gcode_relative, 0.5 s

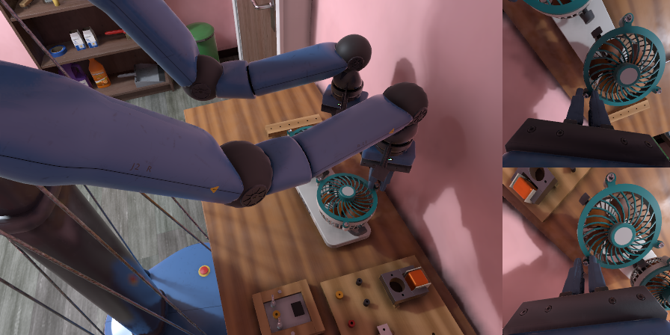R 599 -7 143, 0 0 -100, -92 39 0, 14. L 561 165 144, 0 0 -100, -84 54 0, 15. Base. Camera 319 -440 768, 1 64 -76, 99 -11 -8

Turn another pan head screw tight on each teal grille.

T1 G91 G1 X0.2 Y-0.7 Z-0.1 A0.1 B0.1 C64.5 S0.0
T2 G91 G1 X0.0 Y0.3 Z-0.6 A0.1 B0.1 C64.1 S0.0
